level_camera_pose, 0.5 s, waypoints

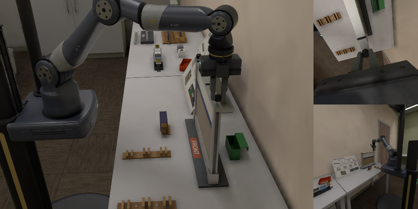R 165 457 862, 0 100 0, 100 0 3, 19. Base. Camera 801, -2 49 87, 100 4 0
R541614466500600500600500503019 B500500500

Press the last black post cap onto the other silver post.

R541619466499600500600501503001
